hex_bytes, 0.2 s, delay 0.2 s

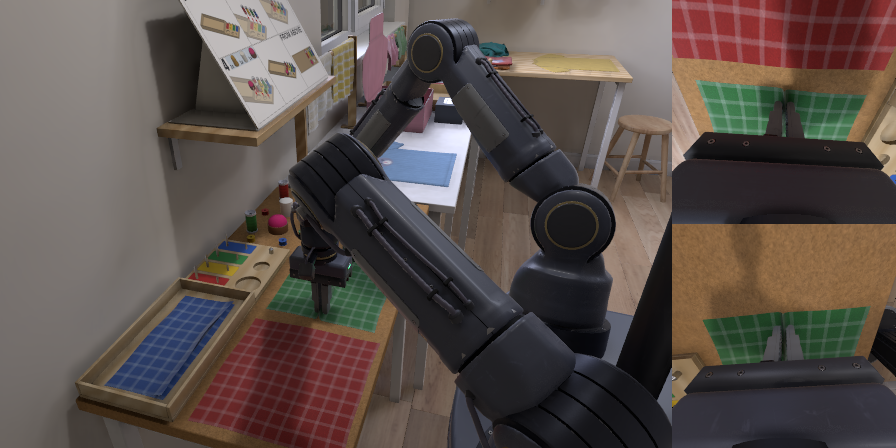R 27 632 958, 0 100 0, 95 0 -32, 6. L -36 632 775, 0 100 0, -95 0 33, 5. Base. Camera 1405, -1 50 87, 100 1 0

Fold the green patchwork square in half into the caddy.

7FC80380D800800800FCE80A800819800800800FFF800800800
